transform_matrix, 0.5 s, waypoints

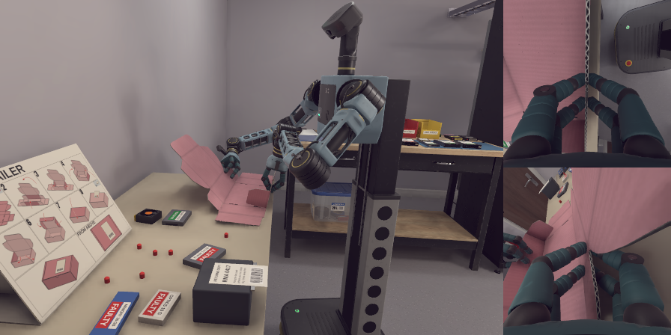R 475 -175 54, 14 91 -39, 73 -36 -58, 0, tips 18 -6 128, 19 7 129, -19 4 128, -19 -8 129. L 307 0 55, 18 -11 -98, -96 20 -20, 0, tips 19 6 131, 19 -6 131, -19 -7 130, -19 6 130. Base. Camera 497 1247 464, -9 -96 -25, -100 8 3
right matrix: 0.669 0.729 0.143 0.475 0.203 -0.365 0.909 -0.175 0.715 -0.579 -0.392 0.054; gripper: 0.000; thumb: 0.018 -0.006 0.128; index: 0.019 0.007 0.129; middle: -0.019 0.004 0.128; ring: -0.019 -0.008 0.129
left matrix: -0.219 -0.958 0.185 0.307 -0.973 0.201 -0.109 0.000 0.067 -0.204 -0.977 0.055; gripper: 0.000; thumb: 0.019 0.006 0.131; index: 0.019 -0.006 0.131; middle: -0.019 -0.007 0.130; ring: -0.019 0.006 0.130
base: 0.000 0.000 0.000

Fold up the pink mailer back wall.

right matrix: 0.170 0.941 0.291 0.483 0.337 -0.333 0.880 -0.176 0.926 -0.051 -0.374 0.048; thumb: 0.018 0.007 0.121; index: 0.019 -0.021 0.110; middle: -0.019 -0.020 0.112; ring: -0.019 0.020 0.111
left matrix: -0.171 -0.963 0.210 0.330 -0.985 0.161 -0.066 -0.015 0.030 -0.218 -0.975 0.047; thumb: 0.019 -0.017 0.117; index: 0.019 0.026 0.107; middle: -0.019 0.024 0.108; ring: -0.019 -0.024 0.110
